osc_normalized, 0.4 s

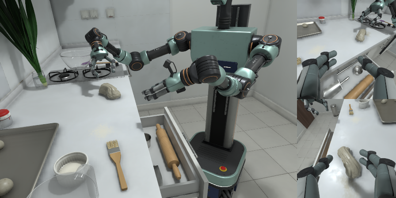R 592 -409 390, 41 64 -65, 79 -61 -10, 66, tips 0 -43 146, 12 40 147, -12 40 147. L 674 -75 389, 13 -88 -46, -99 -16 2, 51, tips 0 36 145, 12 -32 147, -12 -33 147. Camera 1264 346 707, -73 -53 -44, -57 82 -5

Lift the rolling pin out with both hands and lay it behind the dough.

[-0.120, 0.058, 0.057, 0.080, 0.272, -0.348, 0.06, 0.000, 0.016, -0.003, 0.000, -0.012, -0.003, 0.000, -0.018, 0.000, -0.001, 0.046, -0.017, 0.016, 0.193, 0.212, 0.34, 0.000, -0.033, -0.001, 0.000, 0.024, -0.003, 0.000, 0.026, -0.006]
